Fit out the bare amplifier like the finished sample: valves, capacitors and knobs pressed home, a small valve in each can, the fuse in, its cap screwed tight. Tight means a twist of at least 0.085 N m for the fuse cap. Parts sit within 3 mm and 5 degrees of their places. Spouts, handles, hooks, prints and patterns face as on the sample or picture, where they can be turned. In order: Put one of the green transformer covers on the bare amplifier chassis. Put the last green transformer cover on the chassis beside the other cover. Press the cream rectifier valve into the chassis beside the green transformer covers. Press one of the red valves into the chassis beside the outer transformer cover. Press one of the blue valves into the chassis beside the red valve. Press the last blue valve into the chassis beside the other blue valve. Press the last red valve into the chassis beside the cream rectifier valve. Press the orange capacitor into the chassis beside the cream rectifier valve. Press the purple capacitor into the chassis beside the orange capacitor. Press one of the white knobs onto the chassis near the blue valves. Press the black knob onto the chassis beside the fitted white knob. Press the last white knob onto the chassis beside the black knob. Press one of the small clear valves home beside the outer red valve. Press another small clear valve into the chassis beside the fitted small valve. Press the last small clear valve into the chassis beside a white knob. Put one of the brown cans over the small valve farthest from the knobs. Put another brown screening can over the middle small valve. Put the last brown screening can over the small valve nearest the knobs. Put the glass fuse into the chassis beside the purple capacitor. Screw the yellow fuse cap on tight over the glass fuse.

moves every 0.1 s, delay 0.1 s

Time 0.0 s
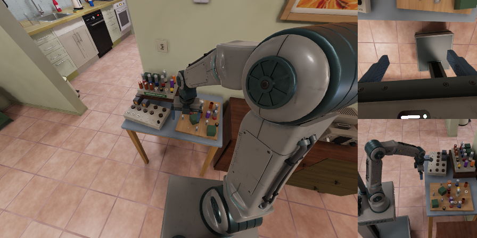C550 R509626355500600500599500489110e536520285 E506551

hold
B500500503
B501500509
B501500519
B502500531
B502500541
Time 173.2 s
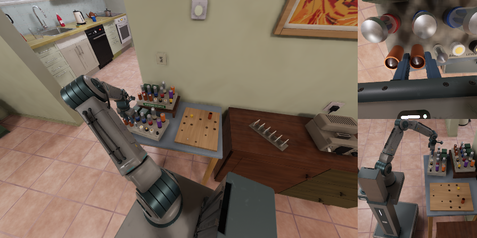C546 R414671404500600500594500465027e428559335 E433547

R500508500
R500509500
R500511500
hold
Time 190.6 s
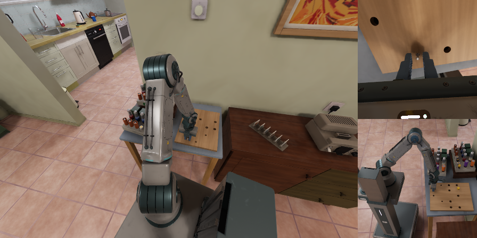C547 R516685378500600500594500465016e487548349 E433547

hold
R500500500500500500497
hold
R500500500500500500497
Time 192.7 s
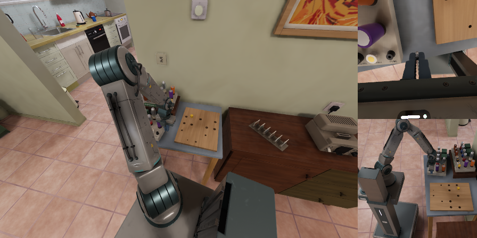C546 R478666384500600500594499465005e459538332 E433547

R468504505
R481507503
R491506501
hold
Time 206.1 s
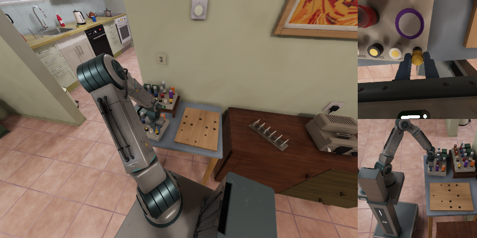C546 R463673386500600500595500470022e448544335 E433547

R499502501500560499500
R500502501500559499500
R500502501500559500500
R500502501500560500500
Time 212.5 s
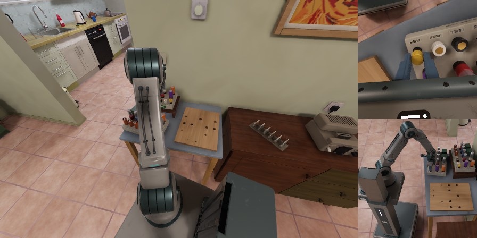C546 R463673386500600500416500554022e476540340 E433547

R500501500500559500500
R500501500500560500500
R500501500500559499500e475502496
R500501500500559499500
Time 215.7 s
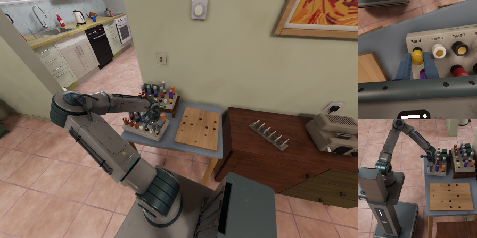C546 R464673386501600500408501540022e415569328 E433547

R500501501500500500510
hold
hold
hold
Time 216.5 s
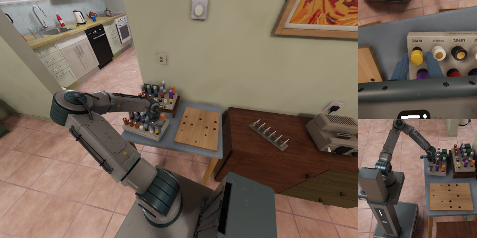C547 R464673386501600500402501522032e416568329 E433547

R500499500500444500500
R500499499499441500500
R500499500499441500500
R501500500500441500500e516485504
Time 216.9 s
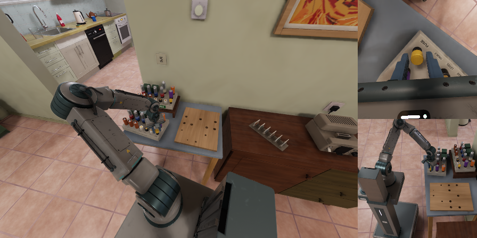C546 R464673386501600500416500446032e421562329 E433547

R500500500500441500500
R500499499500442500500
R500499500500442500500
R501499500499441500500
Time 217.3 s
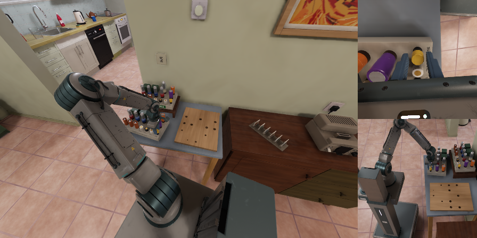C547 R464673386501600500483500402032e429555331 E433547

R500500500499441500500
R500500500500441500500
R500500500500441500500e521488504
R500499500499441500500
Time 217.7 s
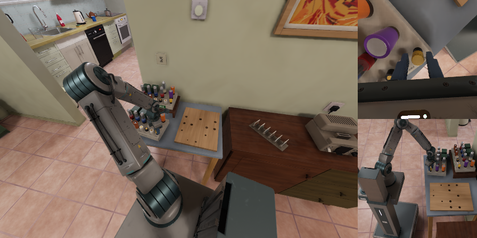C547 R464673386501600500562500421032e438549333 E433547

R500500500499441500500
R500500500500442500500
R500500499500442500500
R500499500499441500500
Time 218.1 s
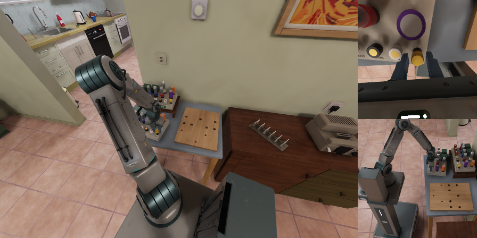C547 R463673386501600500600499493032e447545335 E433547

R500500500499441500500
R500500500500442500500e520495504
R500500499500442500500
R500500500499441500500
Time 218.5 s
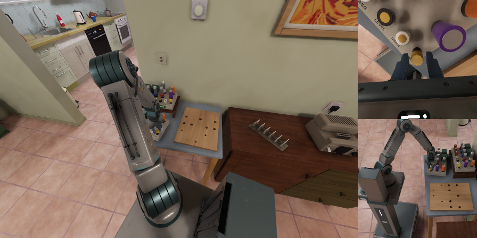C547 R463673386501600500572499569032e456542336 E433547

R500500500499441500500
R500500500500441500500
R500500500500442501500
R500500500500442500500
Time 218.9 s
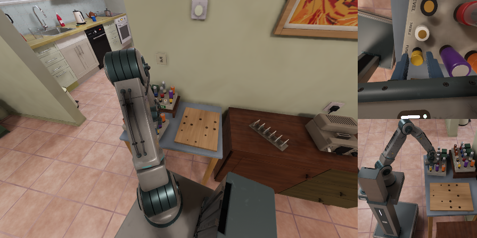C547 R463673386501600500496500600032e465540338 E433547

R500500500500442500500e517499503
R499499499499441500500
R500499500499448500500
R501500501500460500500
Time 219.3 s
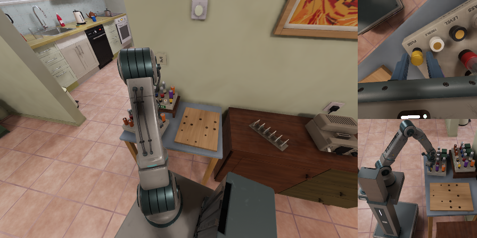C546 R463673386501600500424501564032e473540340 E433547

R500501500500475500468
R500500499500489500500
R500500500500497501500
hold
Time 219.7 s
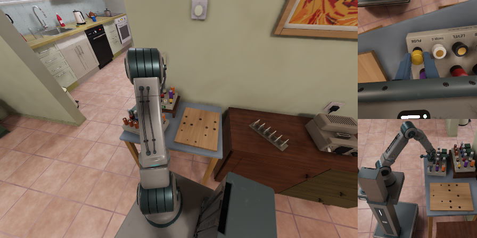C547 R463673386501600500408501538022e477540340 E433547

R500500500500508500500
R500501500500520500500
R500501500500535500500
R500501500500548500500
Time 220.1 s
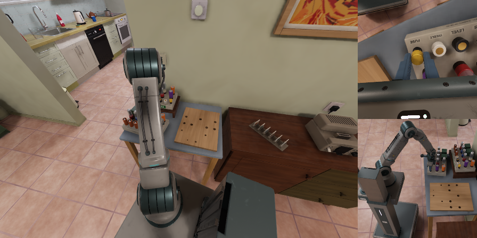C546 R464673386500600500416501554022e476540340 E433547

R500501500501557500500
R500501500501560500500
R499501500501560500500e476502496
R500501500501559500500
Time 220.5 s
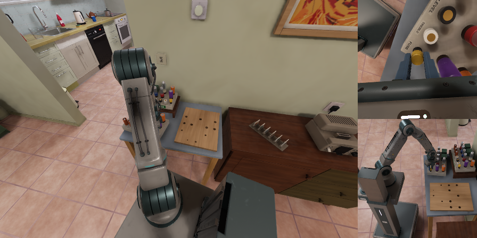C547 R464673386500600499479501598022e470540339 E433547

R500501501501559500500
R500501501501559499500
R500501501501559499500
R500501501501559499500
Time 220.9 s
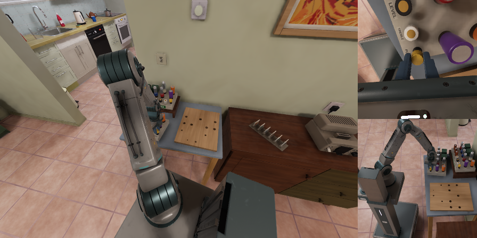C546 R464673386500600499558501581022e461541338 E433547

R500501501501559499500e473507495
R500501501501559499500
R500501501501559499500
R500501501500559499500
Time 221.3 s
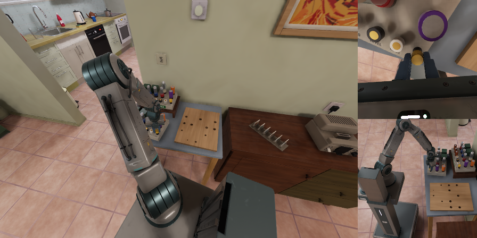C546 R464674386500600500599500511022e452543336 E433547

R500501501500559499500
R500501501500559499500
R500501501500559499500e472515494
R500501501500559499500
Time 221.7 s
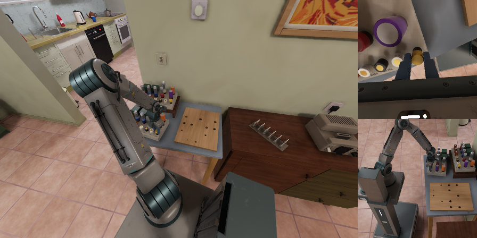C546 R463674386499600500575500433022e443547334 E433547

R500501501500559499500
R500501501500559499500
R501501501500559499500
R501501501500559499500
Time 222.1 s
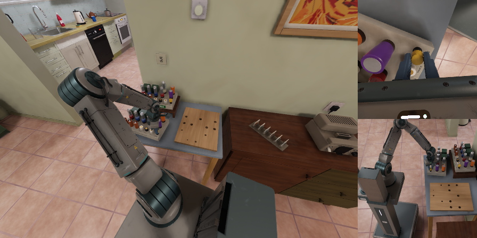C546 R463673386500600500500500400022e433552332 E433547

R501501501500559499500e477520497
R500501501500559500500
R500501501500559500500
R500501501500558500500
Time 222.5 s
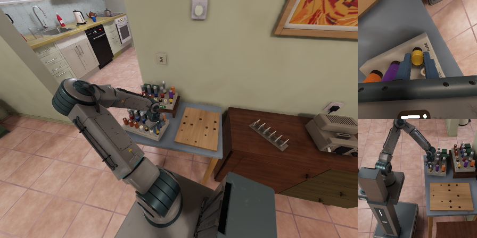C546 R464674386500600500426500433022e424559330 E433547

R500501501500558500500e482520497
R500501501500559500500
R500501501500552500500
R500501501500541500500
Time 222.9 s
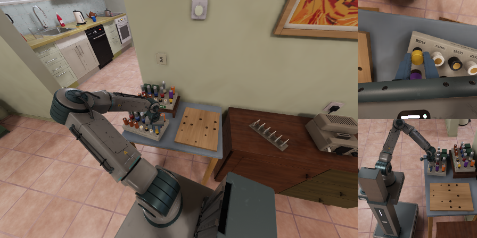C546 R464674386501600500400501509022e417566329 E433547

R500501501500526500500
R500501501500512500500
hold
hold
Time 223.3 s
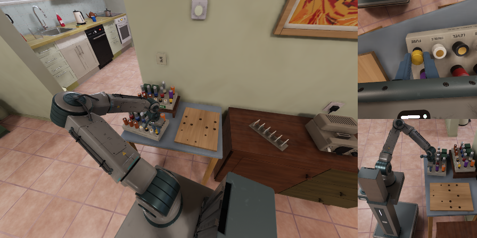C546 R464674386501600500408501540022e415569329 E433547

R500501501500499500510
hold
hold
hold
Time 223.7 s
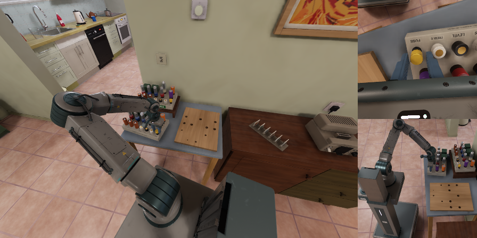C547 R464674386501600500408501540032e415569328 E433547

R500500499500498500500
R500500499500487500500
R500500500500473500500e504494501
R501500500500457500500
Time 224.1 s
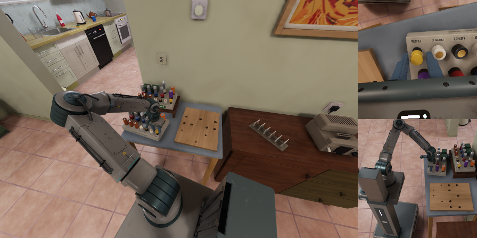C547 R464674386501600500404501528032e415569328 E433547

R500500500500447500500
R500499500500442500500e514484502
R500499500500441500500
R500499500499441500500
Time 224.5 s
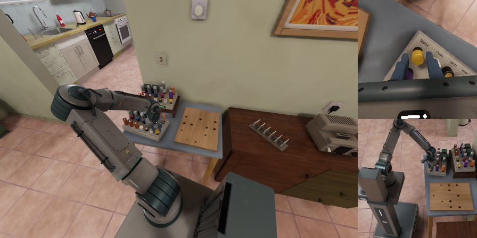C547 R464674386501600500410501456032e420563329 E433547

R501499500499442500500
R500499500500441500500e518485504
R500500500500441500500
R500500499500441500500
